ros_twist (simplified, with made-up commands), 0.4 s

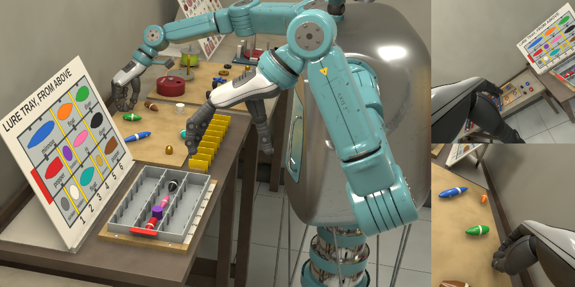R 589 -466 24, 2 1 -100, 84 54 2, 8, tips 15 29 124, 15 62 125, 7 43 67. L 309 475 389, 0 0 -100, -100 0 0, 96, tips 15 12 123, 21 -106 124, 4 -106 125. Base. Camera 352 1483 900, -2 -89 -45, -100 -1 5

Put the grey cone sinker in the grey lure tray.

right_twist: {linear: {x: -0.012, y: 0.027, z: 0.077}, angular: {x: 0.01, y: 0.00, z: 0.01}}
right_gripper: {position: 0.000}
right_thumb: {thumb_x: 0.000, thumb_y: 0.000, thumb_z: 0.000}
right_index: {index_x: 0.000, index_y: 0.000, index_z: 0.000}
right_middle: {middle_x: 0.000, middle_y: 0.000, middle_z: 0.000}
left_twist: {linear: {x: 0.000, y: 0.000, z: 0.000}, angular: {x: 0.00, y: 0.00, z: 0.00}}
left_gripper: {position: 0.096}
left_thumb: {thumb_x: 0.000, thumb_y: 0.000, thumb_z: 0.000}
left_index: {index_x: 0.000, index_y: 0.000, index_z: 0.000}
left_middle: {middle_x: 0.000, middle_y: 0.000, middle_z: 0.000}
cmd_vel: {linear: {x: 0.000, y: 0.000}, angular: {z: 0.000}}
